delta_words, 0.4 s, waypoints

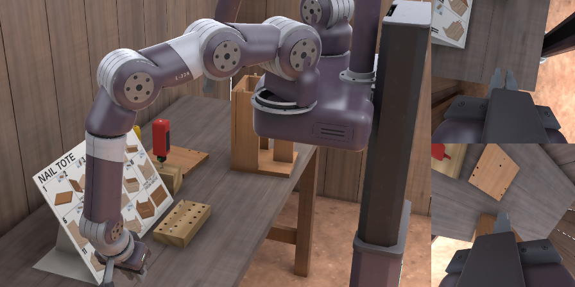R -25 633 1777, -20 95 23, -30 -28 91, 0. L -166 774 1017, 18 85 49, 93 1 -36, 13. Base. Camera 1663, 0 42 91, 100 0 0

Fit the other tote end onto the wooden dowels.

R left 121 down 44 near 65 tipnear 12 ccw 9 tipright 12 open 1 L near 1 tipaway 0 B500500500
